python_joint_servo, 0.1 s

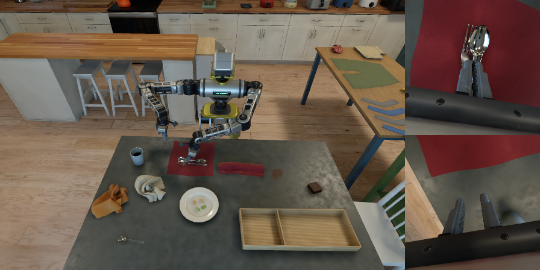R joints 92 85 -92 123 -90 90 -53, 335 -357 142, 0 0 -100, 100 1 0, 26. L joints 79 -13 -99 60 89 -60 -17, 426 -201 43, 1 -34 -94, -100 -1 0, 5. Torso joints 357. Base. Camera 1450 -19 1210, -73 -6 -68, -7 100 -1
right.servo_j([1.606, 1.489, -1.608, 2.147, -1.572, 1.567, -0.925])
right.gripper.move(0.026)
left.servo_j([1.382, -0.223, -1.722, 1.056, 1.559, -1.049, -0.289])
left.gripper.move(0.005)
torso.move(0.357)
base.move(0.000, 0.000, 0.000)

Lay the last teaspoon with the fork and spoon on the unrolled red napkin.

left.servo_j([1.370, -0.228, -1.723, 1.038, 1.559, -1.046, -0.311])
left.gripper.move(0.004)
